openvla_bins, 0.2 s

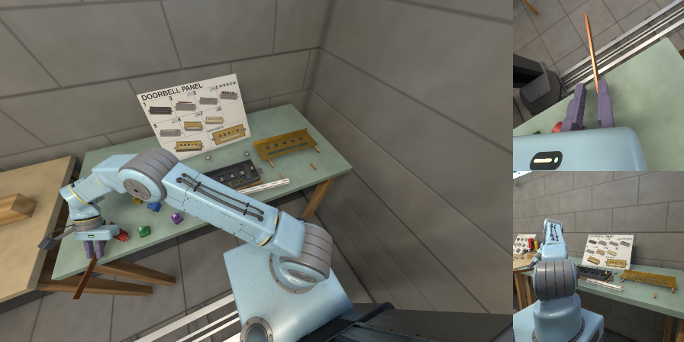R -516 260 538, 1 99 13, -100 1 -2, 18. Base. Camera 613, 0 -61 -79

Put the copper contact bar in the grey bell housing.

128 128 128 129 128 128 4 128 128 128
